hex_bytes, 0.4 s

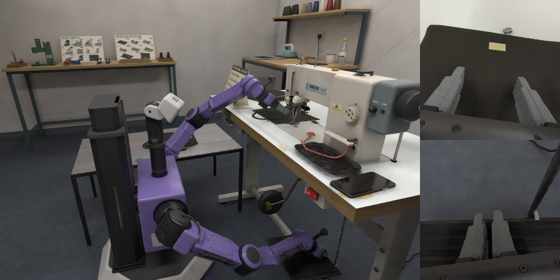R 529 977 955, 69 66 30, 40 0 -91, 13. L 339 347 1221, 77 61 19, 24 0 -97, 70. Base. Camera 1127, -1 38 93, 100 1 0

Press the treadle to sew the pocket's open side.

800800800800800800DCC8337F9841800800800415800800800
